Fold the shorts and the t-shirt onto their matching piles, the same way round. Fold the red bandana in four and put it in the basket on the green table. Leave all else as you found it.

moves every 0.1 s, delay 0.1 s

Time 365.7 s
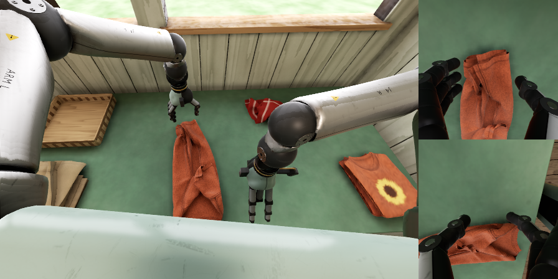C557 R536634289500600499506499400055t500463645i523602629m500536647r477603629e605548305 L473643371500600500599500516085t500552645i523450647m500450647r477450647e427534323 E505557

Lt500544482i500456485m500459486r500459486
Lt500536482i500462482m500463483r500463483
Lt500523486i500476486
Lt500512492
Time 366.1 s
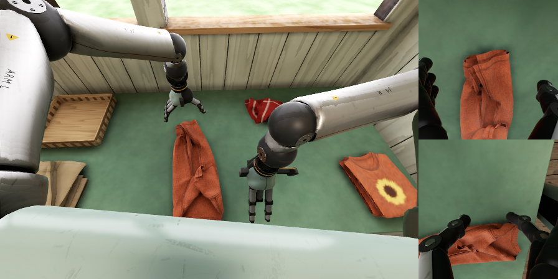C557 R536634289500600499506499400055t500463645i523602629m500536647r477603629e605548305 L473643371500600500599500516126t500584637i523414639m500414639r477414639e427534323 E505557

Lt500510493m500496497r500496497
Lt500506495
L500499498t500498502i500504503m500504503r500503502
L500500497t500493506i500508505m500509505r500508505
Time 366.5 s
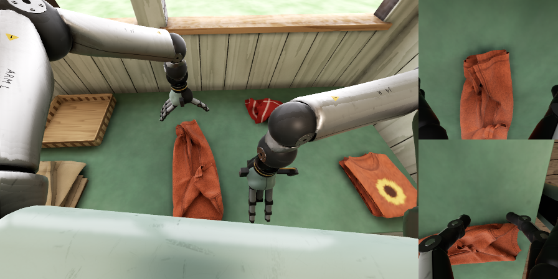C557 R536634289500600499506499400055t500463645i523602629m500536647r477603629e605548305 L473643371500600500599500516126t500602626i523400630m500398629r477398629e427534323 E505557

L500501495500499500500t500490509i500512508m500512508r500511507
L501501493500498500500t500488510i500512508m500512508r500512508
L502502492500498500500t500487509i500510507m500511508r500511507
L502503491500498500500t500487509i500509506m500510506r500509506
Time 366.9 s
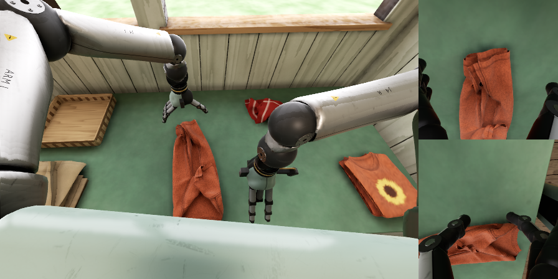C557 R536634289500600499506499400055t500463645i523602629m500536647r477603629e605548305 L474643370500600500599500517126t500595632i523408636m500407635r477406634e427534323 E505557

L501504491500498500500t500487508i500510506m500510506r500509506
L501504492500498500500t500489507i500511506m500510506r500510506
L501504492500497500500t500488505i500512505m500511505r500511506
L501504493t500490503i500512503m500512503r500512504
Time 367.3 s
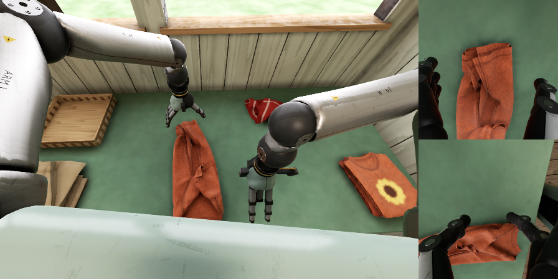C557 R536634289500600499506499400055t500463645i523602629m500536647r477603629e605548305 L474645366500600500598500521126t500580642i523421644m500420643r477419643e425535323 E505557

L500505494500499501500t500492501i500511501m500512501r500512502
L500505494500499500500i500510500m500510500r500511501
L501506494500499500500i500510500m500509500r500510500
L501507494500499500500t500497500i500510500m500510500r500510500
